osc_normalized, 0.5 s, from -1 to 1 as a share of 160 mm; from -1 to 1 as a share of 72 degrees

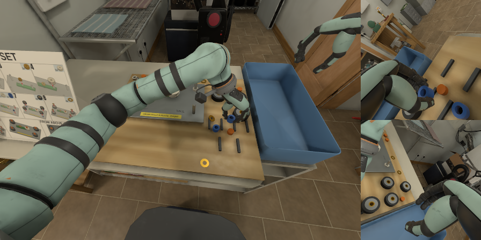R 527 -252 244, 0 0 -100, 87 50 0, 34, tips 12 16 105, 18 62 105, 3 62 105. L 471 -113 76, 1 -1 -100, 24 97 0, 17, tips 12 -23 105, 18 -53 106, 3 -53 105. Base. Head 7 42. Camera 196 9 444, 56 10 -82, 12 -99 -3

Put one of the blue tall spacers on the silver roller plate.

[0.000, 0.000, 0.000, 0.000, 0.000, 0.000, 0.16, 0.000, 0.000, 0.000, 0.000, 0.000, 0.000, 0.000, 0.000, 0.000, 0.233, 0.587, 0.156, 0.005, 0.004, -0.226, 0.95, 0.000, 0.000, 0.000, -0.002, 0.006, -0.005, 0.000, 0.000, 0.000, 0.000, 0.000, 0.000, 0.000, 0.000]
